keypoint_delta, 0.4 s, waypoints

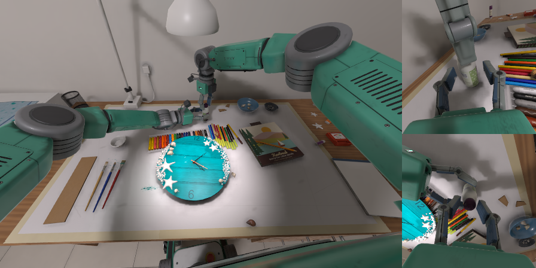R 24 403 557, 1 100 0, 70 0 71, 36. L 15 446 550, 84 23 49, 51 0 -86, 56. Base. Head -10 48. Camera 497, 0 74 67, 100 0 0

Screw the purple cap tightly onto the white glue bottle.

R503500502500500500500499500 L502500502495500512506500492 B500500500
